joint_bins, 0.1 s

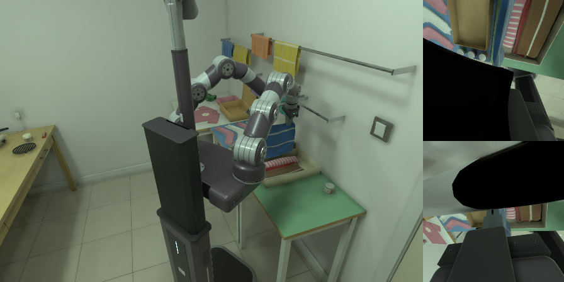R joints -11 52 2 66 7 46 41, 630 -57 278, 23 14 -96, -53 -81 -24, 2. L joints -27 29 18 85 -18 49 6, 480 34 283, 11 20 -97, -53 -82 -23, 2. Torso joints 792. Base. Camera -573 -630 927, 61 61 -50, 68 -73 -6

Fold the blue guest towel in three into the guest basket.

128 128 129 128 128 127 127 8 128 128 129 128 128 127 129 8 128 128 128 128
